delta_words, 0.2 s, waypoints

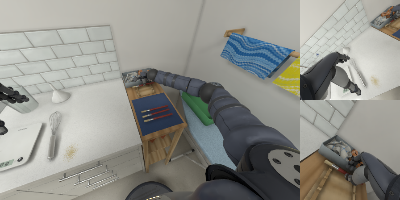R -51 486 663, -11 96 27, -33 -29 90, 16, tips 15 31 124, 24 62 126, 6 62 125, -10 40 66, -21 39 60. L -392 241 184, 0 100 0, 34 0 -94, 96, tips 15 12 123, 21 -106 124, 4 -106 125, -13 -107 122, -28 -104 102. Base. Head -20 46. Camera 1441, 0 72 70, 100 0 0

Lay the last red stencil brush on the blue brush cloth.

R down 4 tipaway 0 open 1t500500500i500499500m500500500r500500500l500500500 L right 0 B500500500
